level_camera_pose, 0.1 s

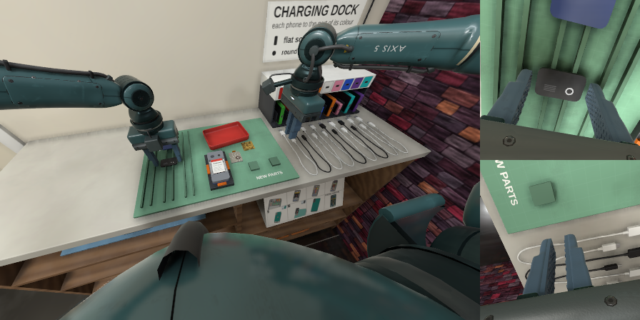R 147 286 370, 0 100 1, -27 -1 96, 12. L -225 365 337, 1 100 0, 96 -1 27, 59. Base. Head -15 47. Camera 393, 0 74 68, 100 0 0
R537571343500600501473499596012 L444591334501600500596499527059 B500500500 E500500

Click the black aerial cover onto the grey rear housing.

L444592334501600501596499527059
